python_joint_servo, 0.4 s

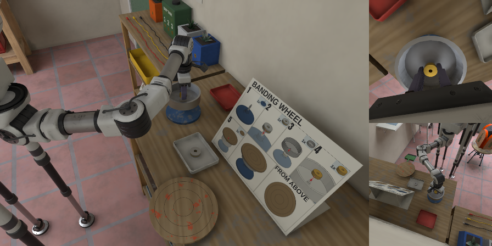R joints 16 96 -83 81 -85 99 -115, 772 240 106, 0 -1 -100, 0 -100 1, 31. Torso joints 570. Base. Camera 680 -591 766, 8 70 -71, 99 -12 0
arm.servo_j([0.286, 1.682, -1.441, 1.415, -1.483, 1.723, -2.002])
arm.gripper.move(0.031)
torso.move(0.570)
base.move(0.000, 0.000, 0.000)

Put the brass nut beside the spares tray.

arm.servo_j([0.284, 1.691, -1.434, 1.408, -1.474, 1.731, -2.007])
arm.gripper.move(0.000)
